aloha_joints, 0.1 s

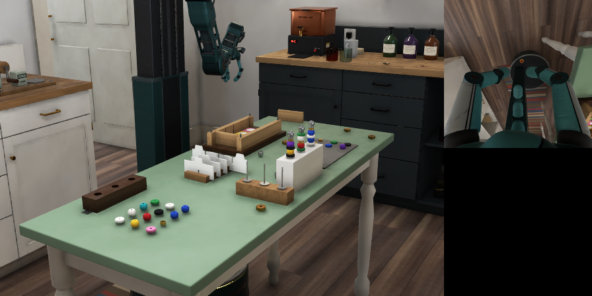R joints -102 20 104 26 -89 148, -66 445 153, -4 1 -100, 79 -61 -3, 35, tips 0 -26 152, 22 13 153, -22 13 152. Torso joints 762. Base. Camera 1419 -1735 644, -55 78 -30, 82 57 -2
[-1.785, 0.354, 1.815, 0.452, -1.559, 2.578, 0.24, 0.000, -0.026, 0.152, 0.022, 0.013, 0.153, -0.022, 0.013, 0.152, 0.762, 0.000, 0.000, 0.000]

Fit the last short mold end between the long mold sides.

[-1.654, 0.383, 1.770, 0.534, -1.626, 2.463, 0.24, 0.000, -0.026, 0.152, 0.023, 0.013, 0.152, -0.022, 0.013, 0.152, 0.762, 0.000, 0.000, 0.000]
